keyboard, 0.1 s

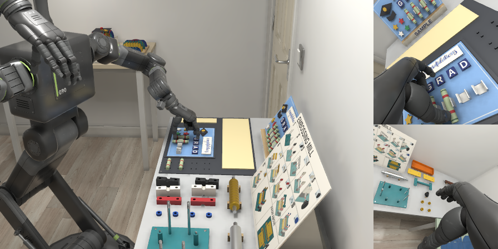R -295 291 867, 0 100 0, 89 1 -45, 96, tips 15 -12 123, 21 106 124, 4 106 125, -13 107 122, -28 104 102. L -18 782 1501, 0 100 0, -100 0 7, 52, tips 15 -1 125, 15 -92 125, 6 -44 74, -9 -40 65, -21 -39 59. Base. Camera 818, -1 44 90, 100 2 0

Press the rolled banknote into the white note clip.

R> d1 L> d6 f2
